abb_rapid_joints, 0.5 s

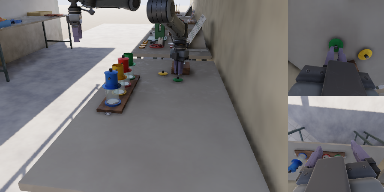R joints 19 -7 -40 82 33 -103 7, 463 6 241, 0 0 -100, 0 -100 0, 94. L joints 11 24 -123 99 12 -72 146, -76 69 56, 0 0 -100, 61 -79 0, 16. Torso joints 698. Base. Camera 247 1301 469, -9 -91 -41, -99 10 0
T_ROB_R: MoveAbsJ [18.8,-6.8,-39.6,81.8,33.1,-102.6,7.0], vmax, fine, tool0;
T_ROB_R: g_MoveTo 94.0;
T_ROB_L: MoveAbsJ [10.9,24.3,-123.3,98.8,12.4,-72.1,146.2], vmax, fine, tool0;
T_ROB_L: g_MoveTo 15.9;
Set_torso [697.6];
Set_base [0.0,0.0,0.0];

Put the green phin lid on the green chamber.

T_ROB_L: MoveAbsJ [7.5,24.1,-119.7,93.4,13.9,-68.2,142.0], vmax, fine, tool0;
T_ROB_L: g_MoveTo 31.9;
